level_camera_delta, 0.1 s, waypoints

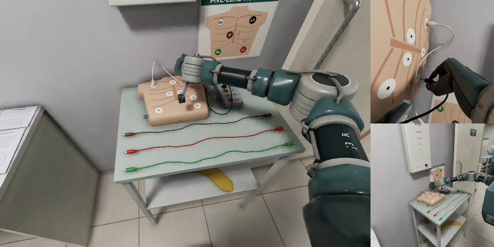R 26 430 638, 46 62 64, -81 -1 59, 2, tips 16 34 124, 16 58 125, 7 45 63, -10 43 56, -22 42 51. Base. Head -10 50. Camera 527, 0 77 64, 100 0 0

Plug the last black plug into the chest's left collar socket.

R501502501500500500498t500506499i500495499m500499503r500499502l501500502 B500500500 E502499
